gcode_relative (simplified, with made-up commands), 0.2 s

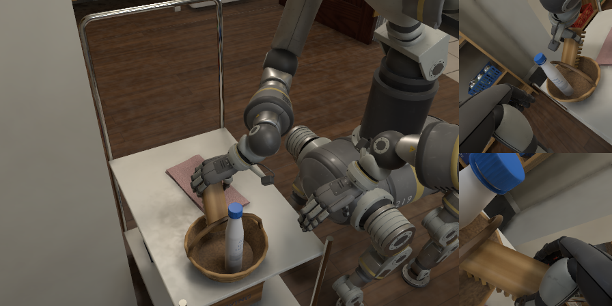R 580 -25 607, 3 -35 -94, 99 -10 7, 50, tips 13 6 104, 18 69 105, 4 69 105, -10 70 102, -24 69 91. L 430 215 677, 0 0 -100, -97 26 0, 81, tips 13 10 103, 18 -89 104, 3 -90 105, -11 -90 102, -24 -88 86. Camera 902 669 1366, -36 -68 -64, -89 46 2

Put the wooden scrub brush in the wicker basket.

T1 G91 G1 X0.3 Y4.6 Z-21.8 A0.0 B0.0 C0.0 S35.6
T1 M100 (little) 0.4 -1.1 0.7
